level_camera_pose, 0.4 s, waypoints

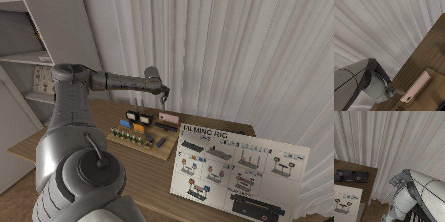R 532 266 206, -26 95 13, 56 4 83, 104, tips 9 -10 133, 25 112 135, 7 113 135, -11 113 131. L -25 415 748, -10 99 6, -55 -1 -83, 1, tips 17 -38 134, 17 -63 135, 7 -48 68, -11 -47 60. Base. Head 46 33. Camera 587, 0 55 84, 100 0 0
R633567301474595513556504583104t500500500i500500500m500500500r500500500 L494604437490599506445499417001t500500500i500500500m500500500r500500500 B500500500 E500500

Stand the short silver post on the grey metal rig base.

R633566301 L529604425495599510414500449000t502481494i503518493
